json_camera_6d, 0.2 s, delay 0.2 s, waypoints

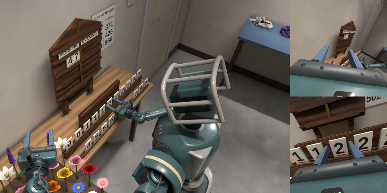R -212 42 1550, -87 -41 27, 48 -55 68, 62. L -363 131 871, -23 -67 71, 96 -6 26, 62. Base. Camera 1212, 13 -72 -68
{"right": {"position": [-0.212, 0.042, 1.550], "rotation": [0.132, -0.726, -0.675, 0.478, -0.550, 0.685], "gripper": 0.062}, "left": {"position": [-0.363, 0.131, 0.871], "rotation": [0.129, -0.742, -0.658, 0.963, -0.063, 0.260], "gripper": 0.062}, "base": [0.000, 0.000, 0.000]}

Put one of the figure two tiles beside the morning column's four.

{"right": {"position": [-0.212, 0.041, 1.550], "rotation": [0.131, -0.726, -0.676, 0.471, -0.554, 0.686], "gripper": 0.062}, "left": {"position": [-0.363, 0.131, 0.871], "rotation": [0.129, -0.742, -0.658, 0.963, -0.063, 0.260], "gripper": 0.062}, "base": [0.000, 0.000, 0.000]}
